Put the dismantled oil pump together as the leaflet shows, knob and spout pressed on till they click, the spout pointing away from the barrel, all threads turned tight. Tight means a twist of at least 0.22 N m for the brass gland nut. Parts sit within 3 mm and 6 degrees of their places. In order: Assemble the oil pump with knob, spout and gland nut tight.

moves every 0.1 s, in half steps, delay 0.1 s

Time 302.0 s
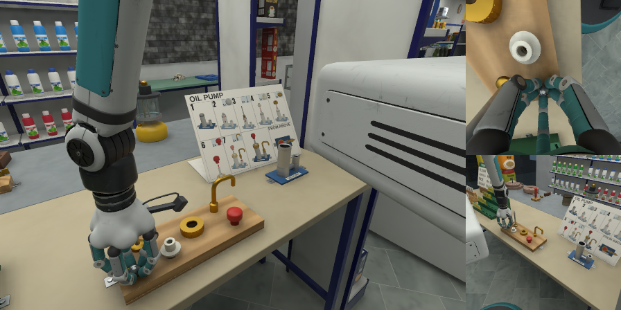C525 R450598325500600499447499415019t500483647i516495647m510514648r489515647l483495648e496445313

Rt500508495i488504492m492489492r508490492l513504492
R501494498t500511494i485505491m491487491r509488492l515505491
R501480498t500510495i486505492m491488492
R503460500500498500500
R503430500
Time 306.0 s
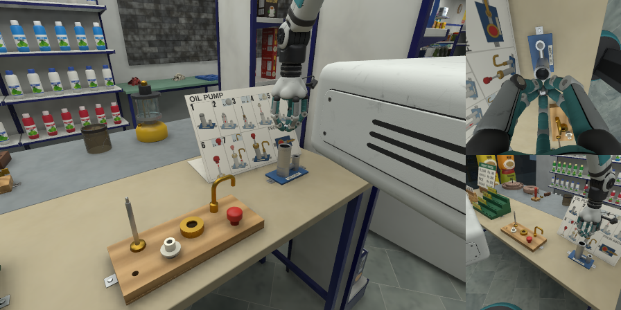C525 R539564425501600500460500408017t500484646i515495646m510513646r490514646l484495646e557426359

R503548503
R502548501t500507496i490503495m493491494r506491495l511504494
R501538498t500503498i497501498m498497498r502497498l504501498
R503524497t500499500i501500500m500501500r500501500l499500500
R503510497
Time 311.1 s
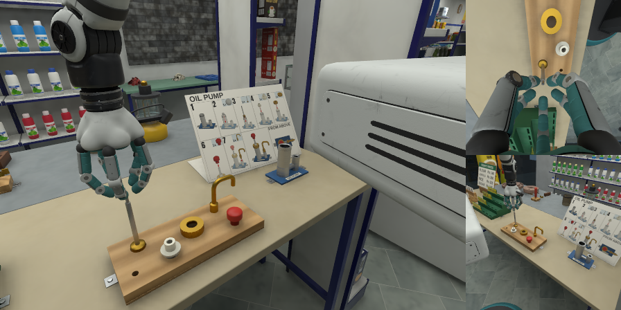C525 R446565342500600500467500406029t500477646i521493646m514518646r486518646l479493646e509427317

R503542500
R503540500
R501534498t500501500i499500500m499499500r501499500l501500500
R501524498t500504500i496501500m497497500r503497500l504501500
R503512500
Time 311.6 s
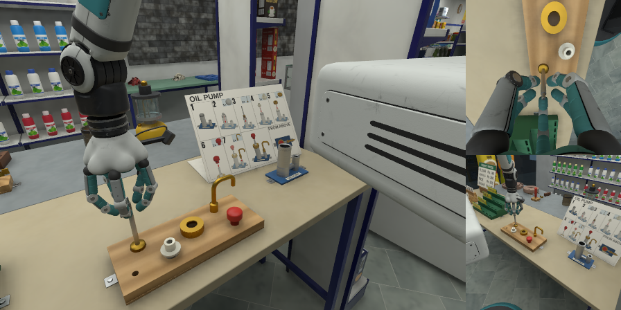C525 R445576342500600500467500406028t500478646i521493646m513518646r487518646l479493646e505433319

R504504498t500504500i496501500m497496500r503496500l504501500
R504500498t500504500i495501500m497496500r503496500l504501500
Rt500504500m497496500r503496500l504501500
Rt500504500i495502500m497496500r503496500l504501500
Rt500504500i495502500m497496500r503496500l504501500
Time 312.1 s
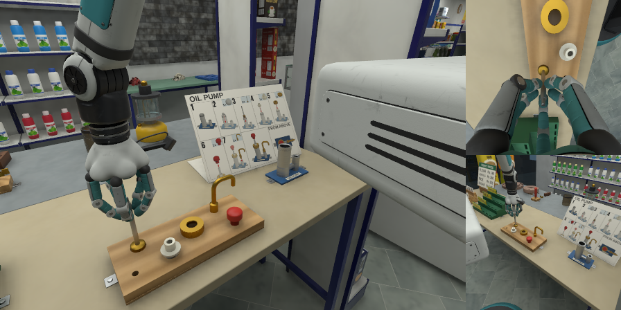C525 R445577342500600500467500406014t500485646i515495647m509512647r491512647l485495646e504434319

R501500498t500504500i495502500m497496500r503496500l504501500
Rt500504500i495502500m497495500r503495500l505502500
Rt500505500i498501499m496495499r502497499l505502500
Rt500499500i499500499m499499499r501499499
Rt500506496i490503494m494492494r506491494l508503494
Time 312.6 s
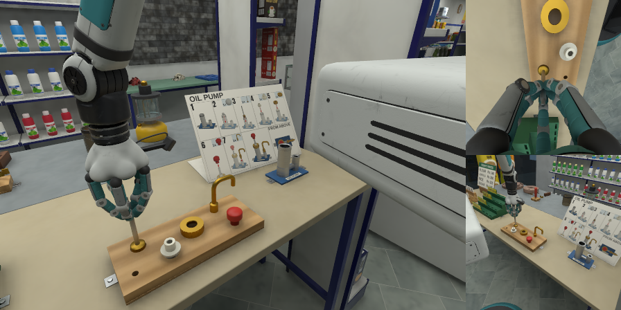C525 R445577342500600500467500406007t500488648i511496648m506509648r493509648l489496648e504434319

R503496500t500512493i482506489m489485488r511485489l516505489
R503480500t500511493
R503460500t500511493i483506489m490485489r510486489l515505489
R506442500t500512493i481506488m489484488r512484488l517506488
R510426506t500514492i479507486m488482486r513482486l519506487
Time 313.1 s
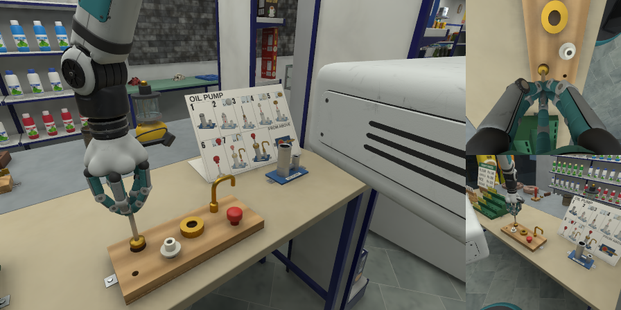C525 R446572342500600500467500406004t500489646i510497647m506508647r494508647l490497646e507429318

R527416521500498500500t500514491i479507485m487482485r513482485l520507486
R545416536
R562428553500498500500
R573442563500496500500
R580456566
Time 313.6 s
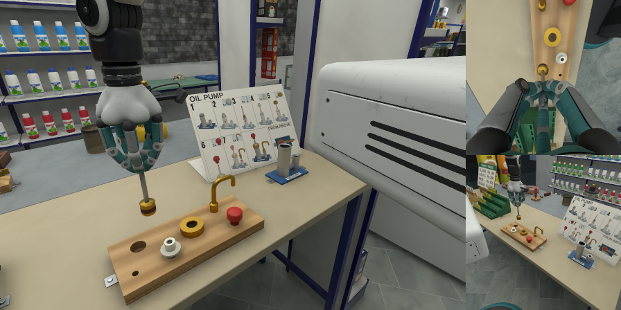C525 R456552352499600500468500405004t500490646i509497647m505508647r494508647l490497646e522415320

R582466568
R582476570501498498500
R583480572501496498500
R583482572
R586484571500498500500
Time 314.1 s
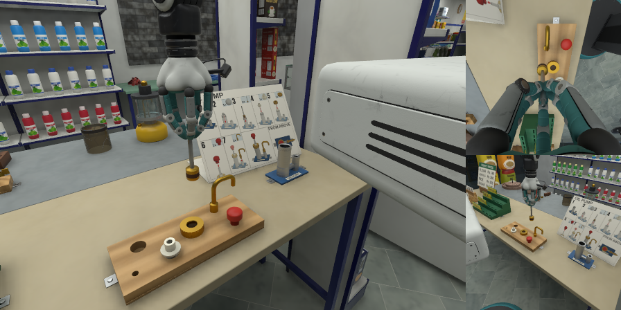C525 R478545372499600500471500404004t500490646i509497647m505508647r494508647l490497646e535409326

R585484573500496500500
R583484572
R585484570501498498500
R585484570501498498500
R585484573501498498500
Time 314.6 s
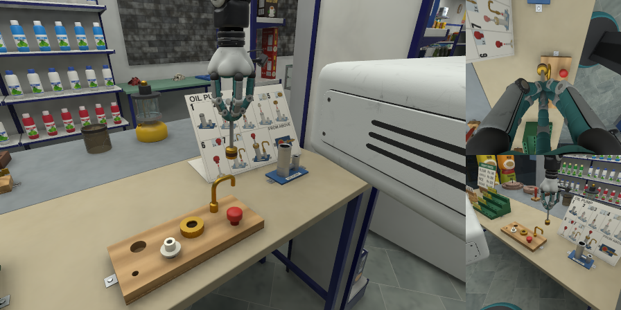C525 R501542392499600499473499404004t500490646i509497647m505508647r494508647l490497646e546408333

R585484573501498498500
R585486570501496498500
R583490572
R585496573
R582502570500498500500
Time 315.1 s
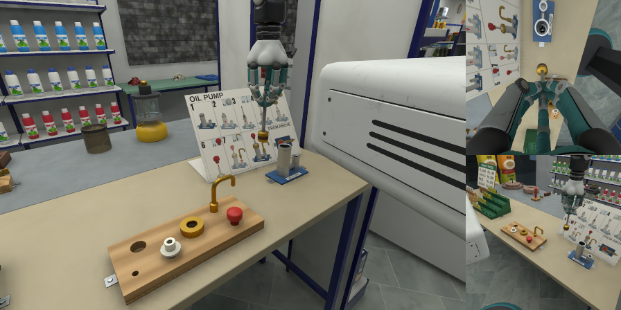C525 R524539412500600500475499403004t500490646i509497647m505508647r494508647l490497646e555410342

R573512560
R559522548
R536524528
R516522512
R506512502
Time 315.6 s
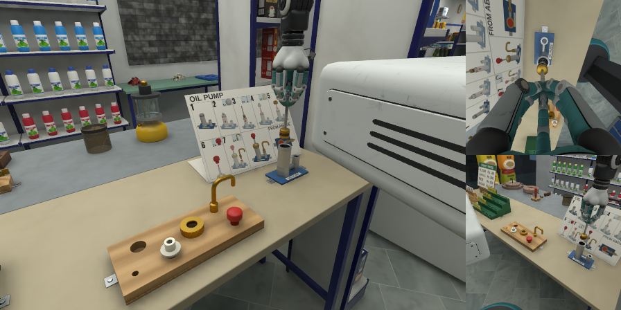C525 R539544426499600499476499403004t500490646i509497647m505508647r494508647l490497646e559416350

hold
hold
hold
hold
R501504498
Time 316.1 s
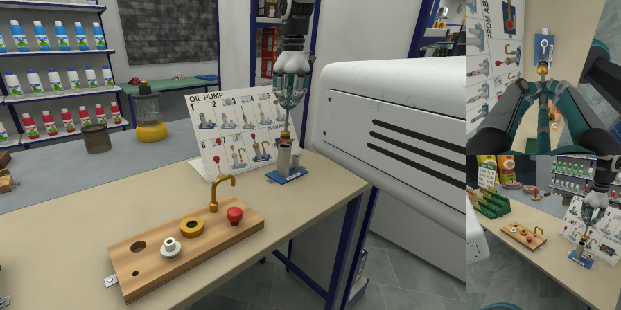C525 R539546426500600500476499403004t500490646i509497647m505508647r494508647l490497646e559417351

R501512498498500499500
R501516498496500499500
R504518498i480508486m488481485
R504520498
R503522497
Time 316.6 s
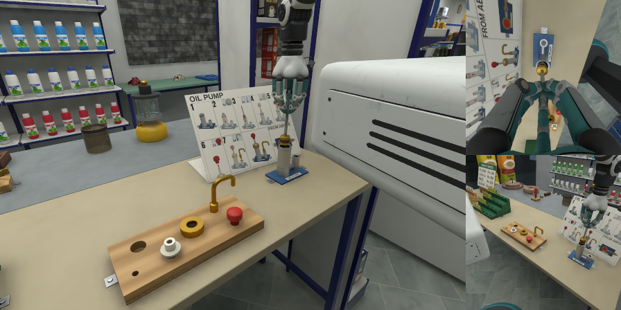C525 R539550426500600497476498403004t500490646i509497647m506508647r494508647l490497646e558420354

R501540498
R501558498
R501562498
R501552498
R503536497
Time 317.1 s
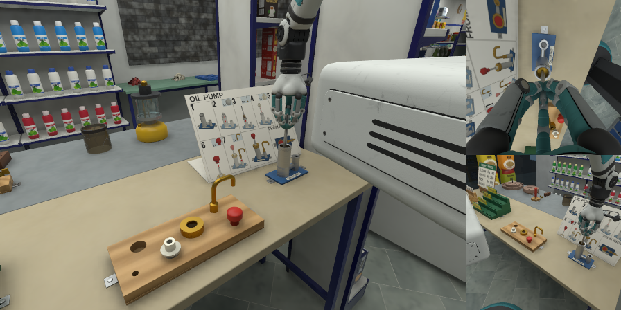C525 R539564426500600497476497403004t500490646i509497647m506508647r494508647l490497646e557428360

R503520497
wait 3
R501498498t500511494i484505490m491486489r510486489l516505490
Rt500504498i494502497m497495497r504495497l506502497
Rt500499500i501500500m500501500r500501500l499500500
hold
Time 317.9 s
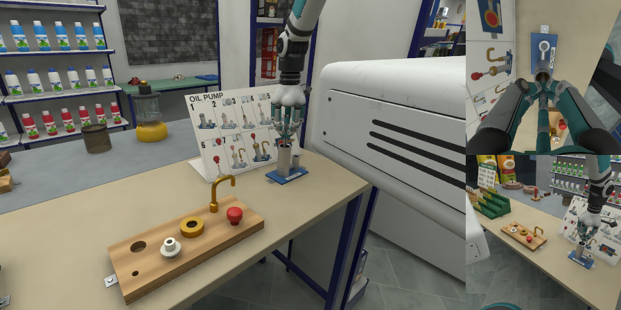C525 R539568426500600498476498403007t500488647i511496647m506509647r493509648l489496647e556429361

Rt500499499m500500499r500500499
R503494500i500500499m501500499r500500499l500500499
R503480500t500497499i502499499m502502499r498502499l498499499
R501464498t500493500i508498499m505507499r495507499l493498499
R503442497t500492501i509497500m505507500r493509499l492498500
R500428494t500495501i507498500r495506500
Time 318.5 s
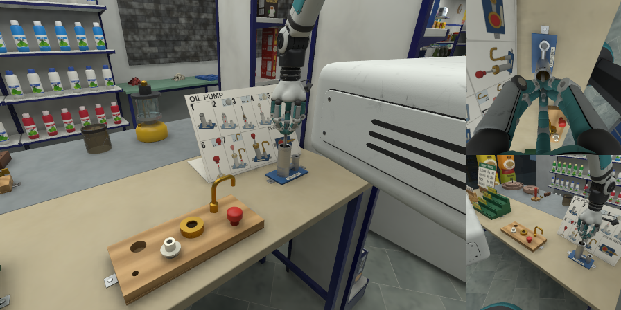C525 R539563426500600498476498403017t500482646i515495646m509513646r490513646l485495646e557425358

R489436482500498500500r498502501l497499501
R475454468t500498500i502499500m502502500r499501501l498499501
R456476447500496500500t500495500i505498500m503504500r498503500l495498500
R441494428t500493500i506498500m504506500r497505500l493498500
R436510418500496500500
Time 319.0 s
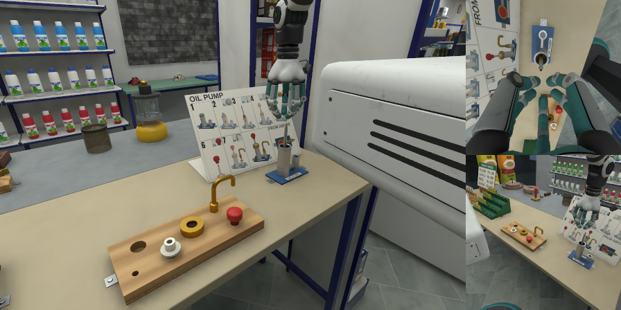C525 R531551417500600498478498402031t500476647i523493646m514519646r486519646l478493646e554416348

R436520418m502503500r498503500l497499500
R434524420500498500500
R436528421499496502500
R439530421499496502500
R439530421
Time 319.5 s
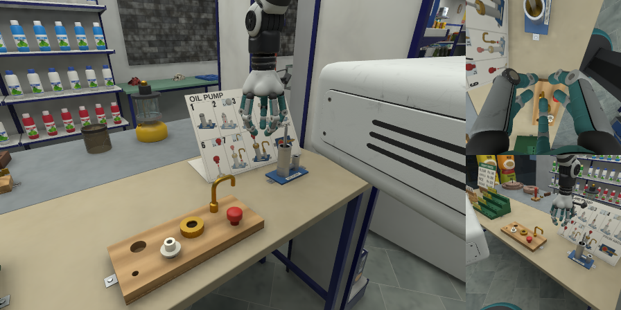C525 R513557395501600499481499402040t500472647i526491646m516523646r484523646l474491646e544414341

R437530422502498501500
R437530422502496501500
R437530422
R437530420499496502500
R437530422
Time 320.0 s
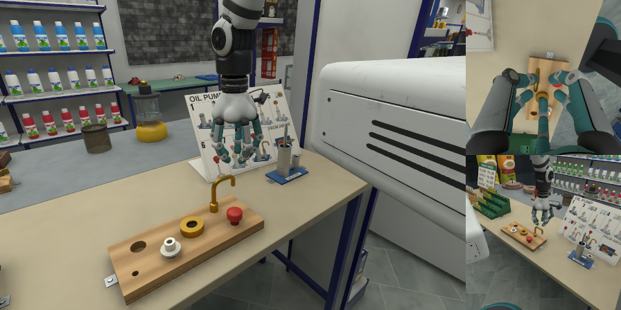C525 R495566374501600499484500401040t500472647i526491646m516523646r484523646l474491646e531417335

R437530422500496503500
R437530422
R437530422
R437532422500498500500
R440532425
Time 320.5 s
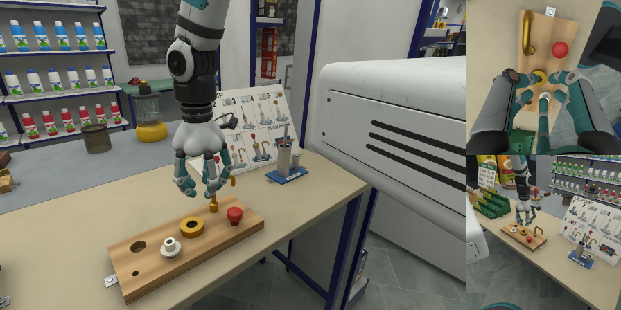C525 R477575352501600500486500401040t500472647i526491646m516523646r484523646l474491646e516423326

R448530434499498502500
R459528446
R473524464
R484516479
R496508489
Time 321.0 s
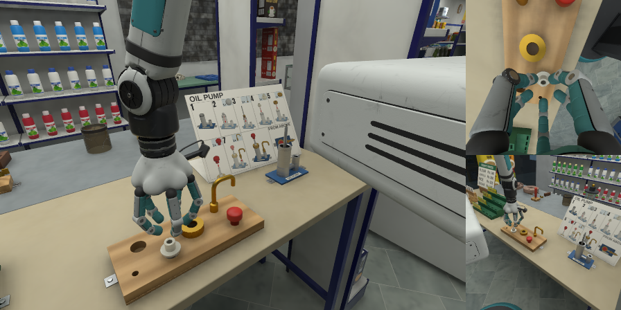C525 R465583338501600500488500401040t500472647i526491646m516523646r484523646l474491646e507430320

hold
hold
hold
R503512500502500501500
R502526501
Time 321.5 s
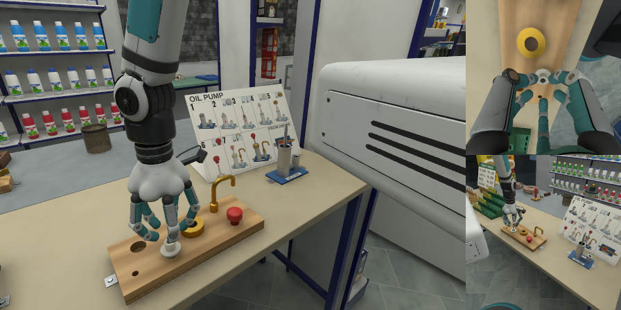C525 R465584337500600500488500401040t500472647i526491646m516523646r484523646l474491646e507431320

R501536498
R501536498t500502500i499500500m499499500r501499500l501500500
R504530498t500505500i496501500m497496500r503496500l504501500
R503518500
Rt500505500i496502500m497496500r503496500l504502500
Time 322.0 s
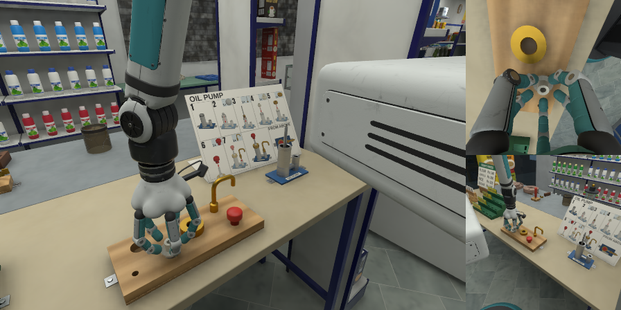C525 R465593337500600500488500401034t500475647i524492646m515521647r485521647l476492647e503438321

R503500500t500505500i496502500m497496500r503496500l504502500
Rt500505500i496501500m497496500r503496500l505502500
R501500498t500505500i495501500m497496500r503496500l505501500
Rt500505500i495501500m497496500r503496500l505501500
Rt500505500i495502500m497496500r503496500l505501500
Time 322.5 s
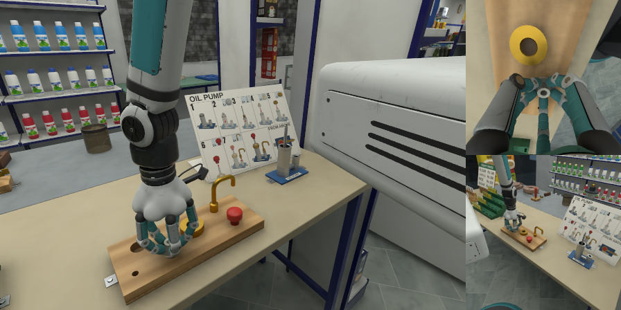C525 R464594337500600500488500401020t500483647i518494647m511515647r489515647l482494647e503438321

Rt500500499i495502500m500499500r500499500l505502500
R504498498t500504498i495502498m496495497r503495497l505502498
R504496498t500512493i486505491m490486490r510486490l515505491
R503482500t500518489i477508483m485479483r515479483l523508483
R506464502t500519488i475508481m484477481r516477481l525508481
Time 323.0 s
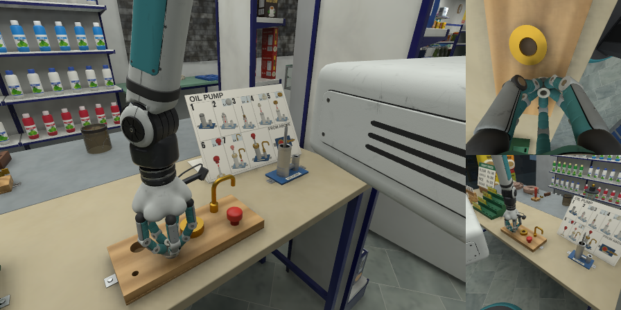C525 R465594337500600500488500401016t500485646i515495646m510514647r490514647l485495647e503437321

R515444516t500518489i476508483
R529432533l524509483
R546432550500498500500l523509483
R559440564
R563448570
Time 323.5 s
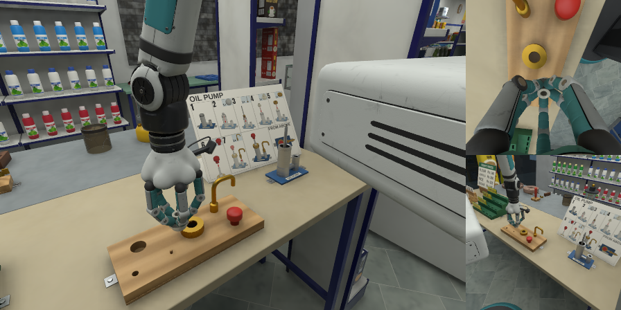C525 R472578346499600500488500401015t500485646i514495646m509514646r491513646l486495646e516423325

R564454573
R565460575
R566462573501498498500
R567464576
R567464576
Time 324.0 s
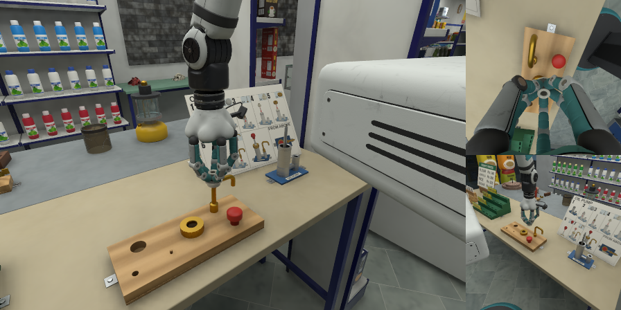C525 R489567367500600500489500401015t500485646i514495646m509514646r491513646l486495646e530416333

R567464576i477509484m485477482l523510483
R568466574
R570466576501498498500
R567464576
R567464576
